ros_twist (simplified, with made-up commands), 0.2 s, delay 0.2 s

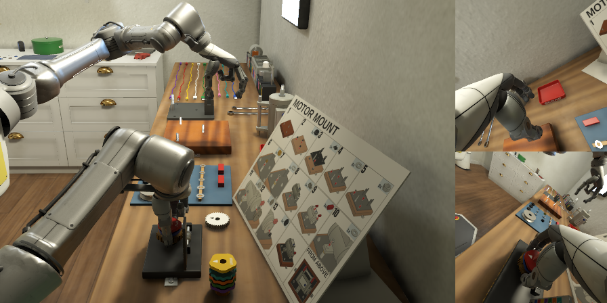R 571 -46 46, 0 3 -100, -16 99 3, 48, tips 13 18 134, 26 81 135, 7 83 135, -11 44 66. L 624 418 205, 2 0 -100, -94 -33 -2, 63, tips 12 -11 134, 26 -90 135, 7 -91 135, -11 -43 71. Base. Camera 774 -746 536, -11 91 -40, 99 13 2

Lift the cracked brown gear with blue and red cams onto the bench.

right_twist: {linear: {x: -0.002, y: -0.001, z: 0.148}, angular: {x: 0.00, y: 0.00, z: 0.00}}
right_gripper: {position: 0.034}
right_thumb: {thumb_x: 0.000, thumb_y: 0.000, thumb_z: 0.000}
right_index: {index_x: 0.000, index_y: 0.000, index_z: 0.000}
right_middle: {middle_x: 0.000, middle_y: 0.000, middle_z: 0.000}
right_ring: {ring_x: 0.000, ring_y: 0.003, ring_z: -0.009}
left_twist: {linear: {x: 0.000, y: 0.000, z: 0.000}, angular: {x: 0.00, y: 0.00, z: 0.00}}
left_gripper: {position: 0.063}
left_thumb: {thumb_x: 0.000, thumb_y: 0.000, thumb_z: 0.000}
left_index: {index_x: 0.000, index_y: 0.000, index_z: 0.000}
left_middle: {middle_x: 0.000, middle_y: 0.000, middle_z: 0.000}
left_ring: {ring_x: 0.000, ring_y: 0.000, ring_z: 0.000}
cmd_vel: {linear: {x: 0.000, y: 0.000}, angular: {z: 0.00}}
